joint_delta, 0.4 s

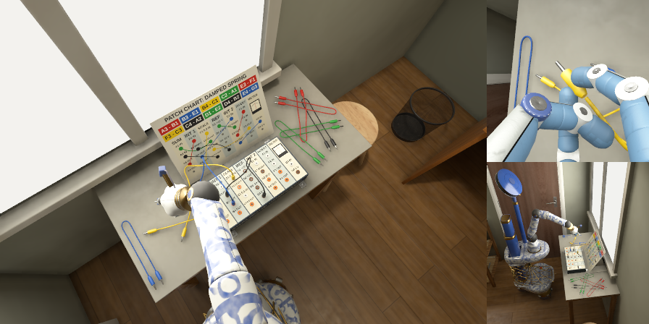R joints 27 13 11 104 38 48 78, 573 -27 137, 46 39 -80, -32 -77 -55, 19, tips 0 28 102, 12 5 146, -9 6 145. Torso joints 329. Base. Camera 264 -94 995, 30 -22 -93, -58 -82 1

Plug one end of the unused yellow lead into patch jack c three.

R487418451449234575476497t500500500i481498490m518498490 B500500500
